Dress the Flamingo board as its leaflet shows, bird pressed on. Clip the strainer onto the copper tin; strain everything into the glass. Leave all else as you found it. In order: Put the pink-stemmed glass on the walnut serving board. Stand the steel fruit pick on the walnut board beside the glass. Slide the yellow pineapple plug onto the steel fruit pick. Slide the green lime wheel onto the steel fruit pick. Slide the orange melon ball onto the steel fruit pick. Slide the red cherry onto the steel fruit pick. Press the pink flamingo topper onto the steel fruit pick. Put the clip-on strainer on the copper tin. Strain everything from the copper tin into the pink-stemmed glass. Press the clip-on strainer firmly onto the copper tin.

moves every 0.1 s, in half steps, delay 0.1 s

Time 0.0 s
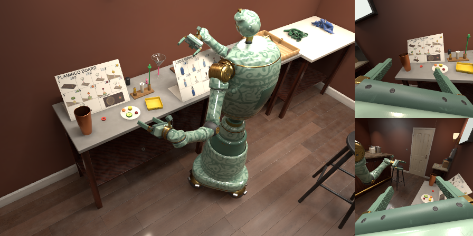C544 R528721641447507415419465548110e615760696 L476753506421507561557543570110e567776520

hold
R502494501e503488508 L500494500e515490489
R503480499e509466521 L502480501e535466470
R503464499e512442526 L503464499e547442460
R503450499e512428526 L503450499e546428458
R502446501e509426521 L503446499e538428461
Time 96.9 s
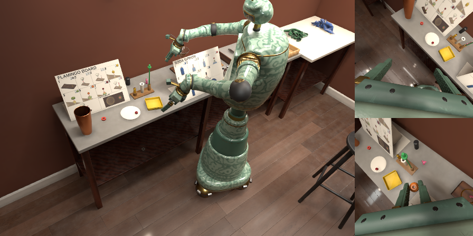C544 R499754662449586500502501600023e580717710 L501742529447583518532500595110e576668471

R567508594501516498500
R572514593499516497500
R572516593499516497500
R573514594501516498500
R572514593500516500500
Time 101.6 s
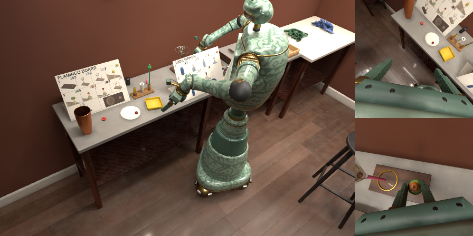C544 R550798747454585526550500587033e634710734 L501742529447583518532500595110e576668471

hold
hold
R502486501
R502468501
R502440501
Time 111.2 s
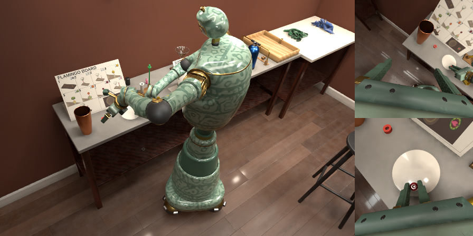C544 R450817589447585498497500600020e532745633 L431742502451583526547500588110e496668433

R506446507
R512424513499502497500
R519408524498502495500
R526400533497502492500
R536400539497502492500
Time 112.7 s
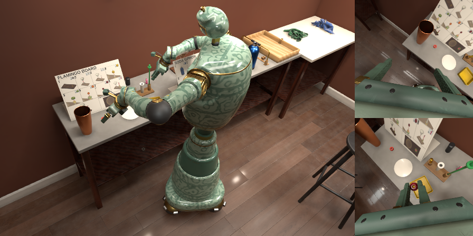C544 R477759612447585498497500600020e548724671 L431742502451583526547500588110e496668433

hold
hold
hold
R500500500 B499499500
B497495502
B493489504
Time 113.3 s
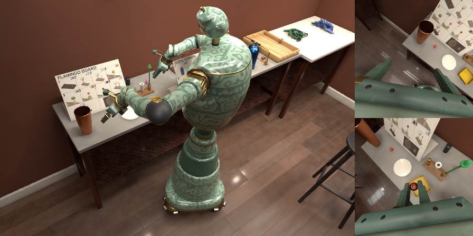C544 R479757613447585498497500600020e549723673 L431742502451583526547500588110e496668433

B489484506
B485478508
B481473510
B478468511
B475464512
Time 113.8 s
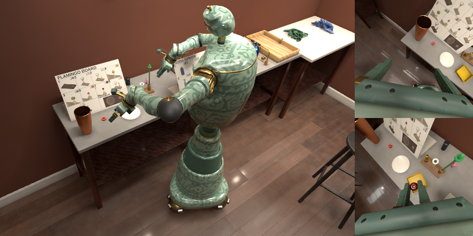C544 R486757617447585497494500600020e555723678 L441742505450583525545500590110e508668438

B474461514
B472459515
B471457515
B471457515
B471457515
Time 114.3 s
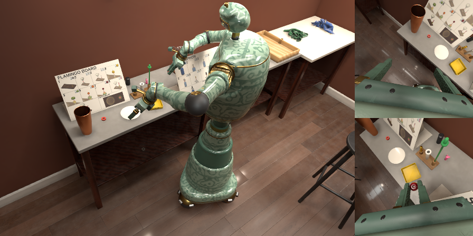C544 R504757627447585494490500599020e570723691 L464742513449583522540500592110e534668449

B471458515
B472460514
B474462514
B477465512
B480470511
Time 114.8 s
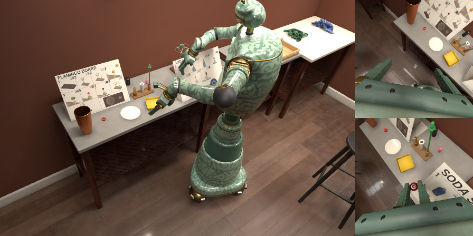C544 R522757638447585492484500599020e584723705 L488742521448583519535500594110e561668461

B483475509
B486480507
B490486505
B494492503
hold
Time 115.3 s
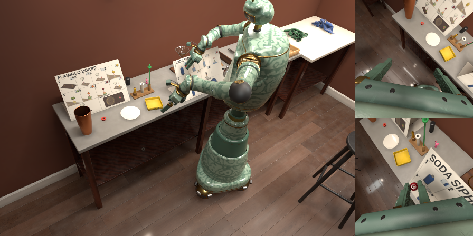C544 R532757644448585490481500598020e592723713 L502742527447583518532500595110e576668469

hold
hold
hold
hold
R500490511500502500500
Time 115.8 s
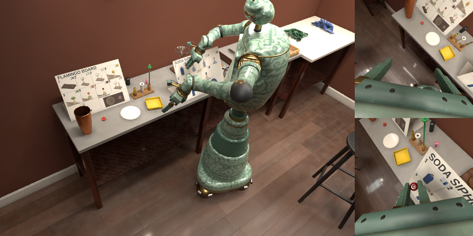C544 R532757645448585490481500598020e592723714 L502742527447583518532500595110e577668469

R497480525498506499500
R494464549497514501500
R494454573496520500500
R499456594496524500500
R503464610496526500500
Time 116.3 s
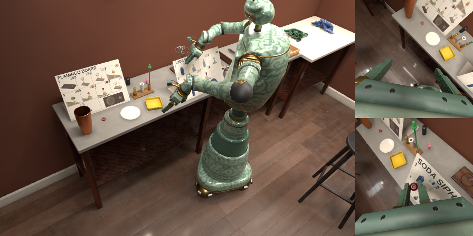C544 R531751654447584493490502599020e596718719 L502742527447583518532500595110e577668469

R511482618496528499500
R517502618496528499500
R523522614496526499500
R527536611498524499500
R530546608500522500500
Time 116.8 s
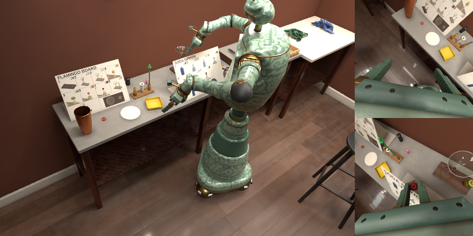C544 R535748683447585502513506599020e616708731 L502742527447583518532500595110e577668469

R532550606500520500500
R534552603503520499500
R535554601503518499500
R535556601503518499500
R536556601503518499500
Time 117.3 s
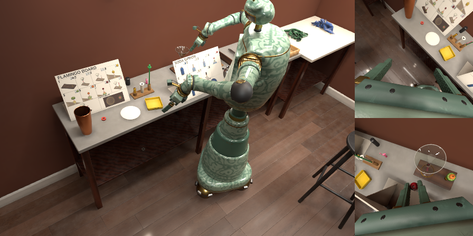C544 R543761710448585512531505595020e635701735 L502742527447583518532500595110e577668469

R535558599505518498500
R536558597505518498500
R534556590505516498500
R532550580504514500500
R523536558504510500500
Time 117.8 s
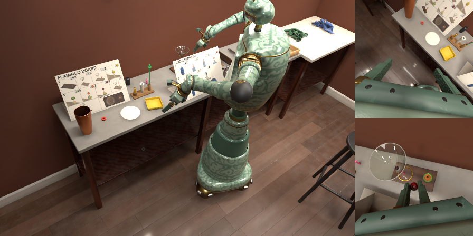C544 R552776735453585522545502589020e642698735 L502742527447583518532500595110e577668469

R514520535504506500500
R507508515
R503504508500502500500
R501502503
hold
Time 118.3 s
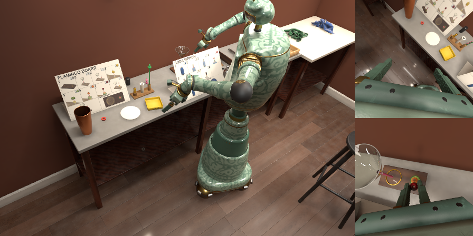C544 R555782744454585527550500587020e642698735 L502742527447583518532500595110e577668469

hold
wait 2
R490502503
R482506508
R477508510
R479508511
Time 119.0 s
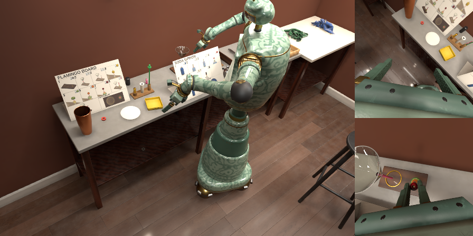C544 R553783746454585526550500587020e641700735 L502742527447583518532500595110e577668469

R486510508
R495510502
R500514500
R503518499
R503526499
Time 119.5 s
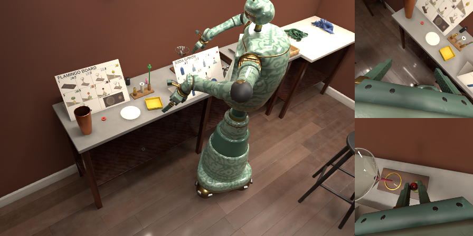C544 R550786747454585526550500587020e638703734 L502742527447583518532500595110e577668469

R500532500
R500528500
R502520501
hold
R500502500
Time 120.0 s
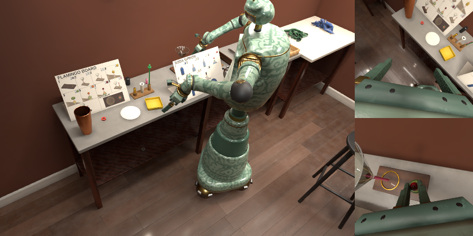C544 R550793747454585526550500587020e637707733 L502742527447583518532500595110e577668469

hold
hold
R500500500500500500514
R500500500500500500510
hold
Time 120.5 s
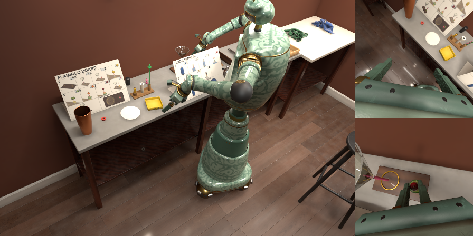C544 R550793747454585527550500587034e637707733 L502742527447583518532500595110e577668469

hold
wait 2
R500488500 L500490500500500500460
R501474498 L500480500500500500460
R501452496 L500462500500500500460
R504436491500502500500 L502446501500500500470
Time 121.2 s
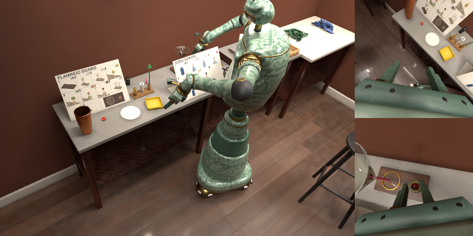C544 R550790747454585527550500587030e637706734 L502739527447583518532500595070e578666470

R508422473498510499500 L502436501
R511418455499518497500 L503438499
R513418443499522497500 L501454498
R512422440499522497500 L500472500
R510428444497522497500 L498486499
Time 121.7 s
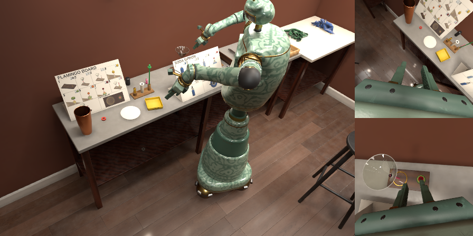C544 R553769737458585531560500580030e641697735 L503725527447583518532500595040e582653473

R509438452497518497500
R507456464499512497500
R504474478501508498500
R502488490
R501496496498502499500
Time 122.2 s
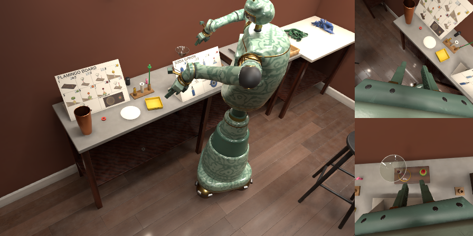C544 R555757727464586535570500572030e640696735 L502724527447583518532500595040e583652474

hold
hold
hold
B500500497
B500501491
B500501485
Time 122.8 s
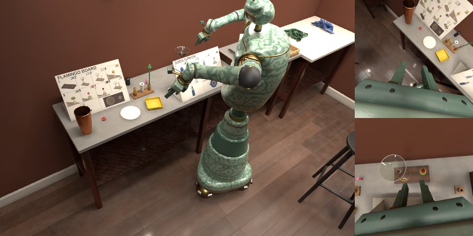C544 R555757728464587535570500571030e641696735 L502724528447583518533500595040e582652474

B500502478
B500502472
B500503466
B499504459
B499505453
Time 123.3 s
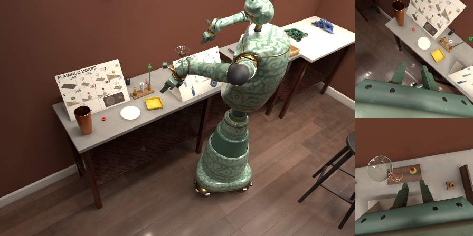C544 R568757733468587538577500564030e652696733 L496724539449583523542500591040e572652477

B500505448
B500505443
B500505438
B500506433
B500507429
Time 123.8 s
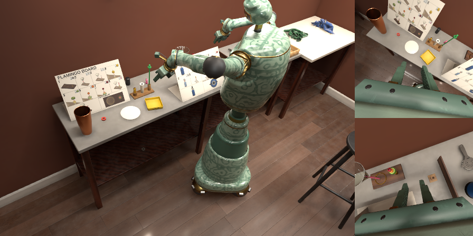C544 R596757739476587544588500547030e677696723 L486724564455583533559500581040e549652487

B500507425
B500507422
B500507419
B500507416
B499508414
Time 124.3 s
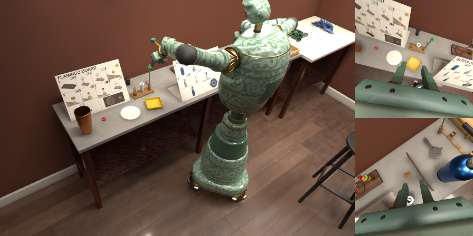C544 R636757739489587549598500521030e708696701 L481724601466583544579500561040e521652509

B499508411
B500508410
B500508411
B500508411
B500508412
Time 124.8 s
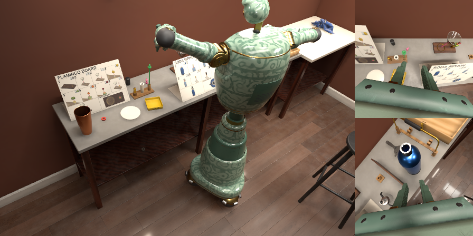C544 R679757725505587550599500489030e736696666 L489724643482583553594500533040e498652543

B500508412
B500508413
B500508415
B500508417
B500507421
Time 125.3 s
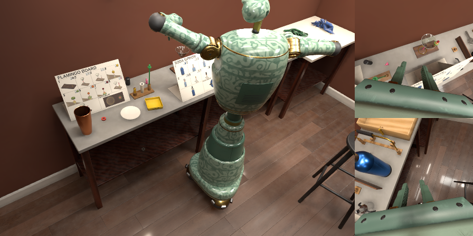C544 R714757698520587546591500459030e750696625 L509724680499583556600500502040e486652582

B500507424
B499507426
B499506431
B500506435
B500505441
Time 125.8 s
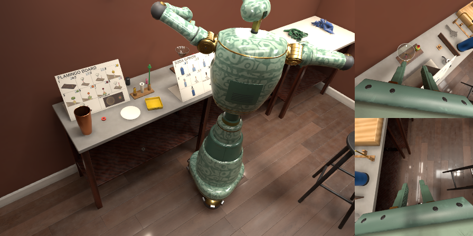C544 R737757668532587539577500436030e752696587 L534724704514583554597500476040e486652617

L500500500 B500505446
B500505451
B500504456
B500503462
B500503469
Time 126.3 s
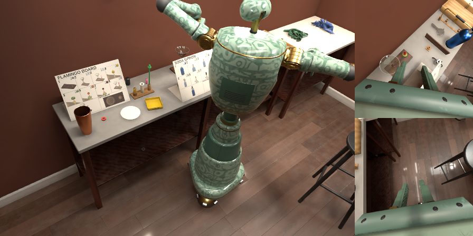C544 R747757645538587532564500423030e747696561 L554724717523583551591500459040e492652641

B500502475
B500501482
B500501488
hold
hold
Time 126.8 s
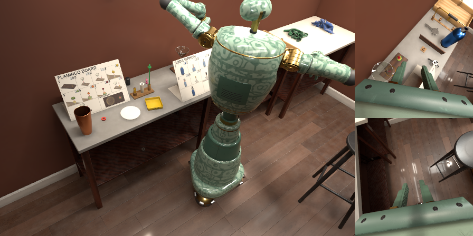C544 R751757635541587529558500419030e744696550 L563724721527583549588500452040e496652651

hold
hold
hold
L494504500496494499500
L475518499489480496500
L448536495476458491500
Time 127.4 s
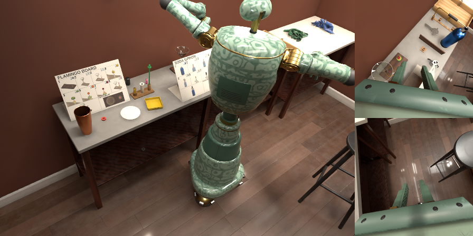C544 R750757635541587529558500419030e743696550 L562725721526583549588499453040e496652651

L419554489463432484500
L392566481456408481500e503490493
L366572469451384482500e503488493
L349570453451366483500e505484491
L335564438454352487500e508480490
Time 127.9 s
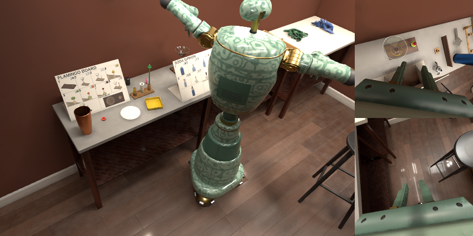C544 R750757635540587529558500419030e743696550 L539739717512594532596481522040e496650650

L330552425458344493500e509480488
L331536415464340499500e509480488
L338520409473342505500e509480486
L354506411479356509500e509480486
L375498417487372512500e509482488
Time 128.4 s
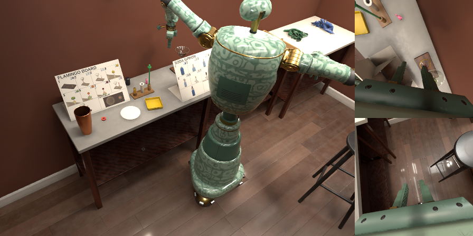C544 R750757635541587529558500419030e743696550 L497751698496600501494498600040e498645646

L399490428491394512500e507484492
L426488446494422511500e505488493
L451490465497450507500
L480496484499478504500
hold
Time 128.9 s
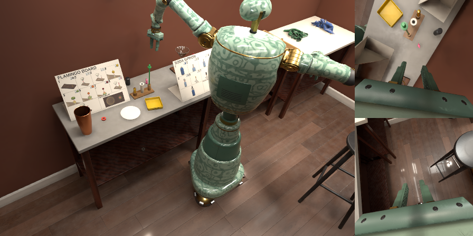C544 R750757635541587529558500419030e743696550 L474750682492599490421500561040e499642643

hold
L500500500499500502500
hold
L498506499500500500500
L494516498
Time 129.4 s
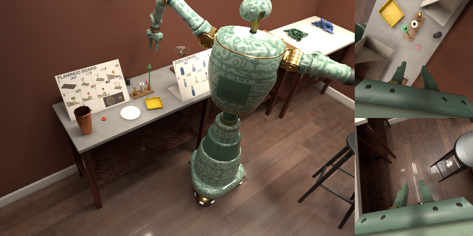C544 R750757635541587529558500419030e743696550 L473749681492599489419500559040e499642643

L487538495499500497500
L479562492
L476582491498500499500
L477596493498500499500
L482602497
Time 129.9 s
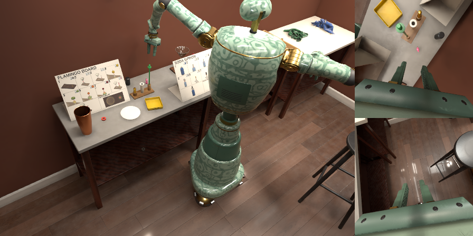C544 R750757635540587529558500419030e743696550 L469762680493599488419502559040e494651646

L487604501
L488604504
L488606504
L490600503503500503500
L490588503
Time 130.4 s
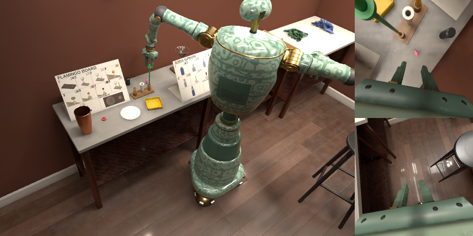C544 R750757635540587529558500419030e743696550 L465789680494599487419503559040e488674652

L493564502503500503500
L495540502
L497520501
L500510500501500503500
L498504499
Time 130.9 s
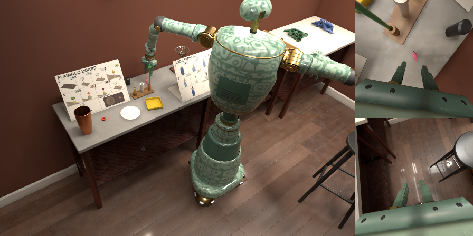C544 R750757635541587529558500419030e743696550 L464804681492599488419501559040e488688654

hold
hold
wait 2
L497508497
L495520492
L489540483501500498500
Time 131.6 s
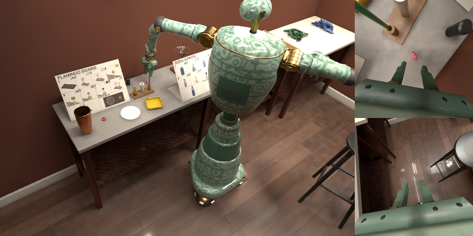C544 R750757635541587529558500419030e743696550 L463805681491599488419500559040e488689654

L487552478
L490554481
L493546491
L496536494
L498528495
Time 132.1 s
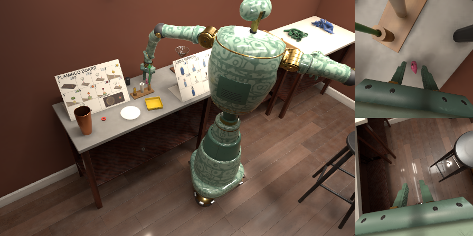C544 R750757635541587529558500419030e743696550 L461817677492599489419500559040e489700653

L499514497
hold
L500500500
hold
L500500500500500500460
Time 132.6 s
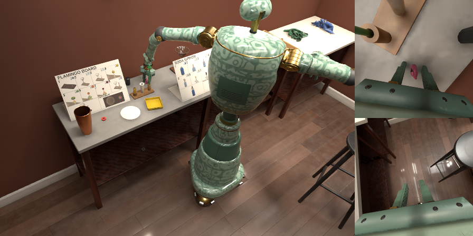C544 R750757635541587529558500419030e743696550 L461820676492599489419500559040e489704653

hold
hold
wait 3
L496488505
L491478512
L484482526502492501500
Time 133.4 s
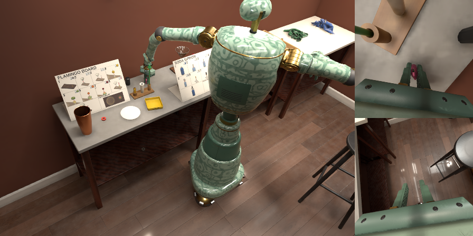C544 R750757635541587529558500419030e743696550 L460820677492599489419500559015e489704653

L480490535501482503500
L500480540503472503500
L524462543503466503500
L541442543505464504500
L552432543505462504500
